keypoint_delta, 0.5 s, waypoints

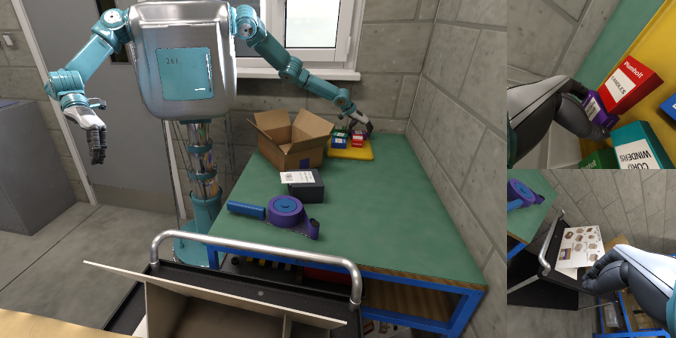R -410 317 633, 0 94 -35, 77 -22 -60, 0, tips 15 41 124, 22 51 125, 5 50 125. L 520 559 1327, 6 97 25, -98 1 22, 72, tips 16 -7 125, 21 -94 126, 4 -92 125. Base. Camera 1409, -1 49 87, 100 3 0

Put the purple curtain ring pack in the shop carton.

R500500500t501503499i500497499m500500499 L496467497514499497484500504t500489500i500510501m500510500 B500500500
